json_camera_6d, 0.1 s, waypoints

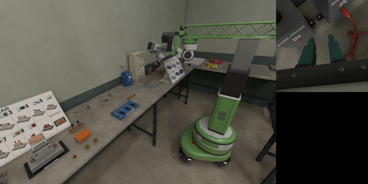R 259 -364 1776, -21 42 88, 92 -23 33, 30. Base. Camera 1504, -5 -88 -48
{"arm": {"position": [0.259, -0.364, 1.776], "rotation": [-0.341, -0.880, 0.332, 0.916, -0.231, 0.328], "gripper": 0.030}, "base": [0.000, 0.000, 0.000]}

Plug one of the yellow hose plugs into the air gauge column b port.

{"arm": {"position": [0.260, -0.365, 1.775], "rotation": [-0.344, -0.879, 0.329, 0.915, -0.235, 0.329], "gripper": 0.030}, "base": [0.002, 0.060, 0.000]}
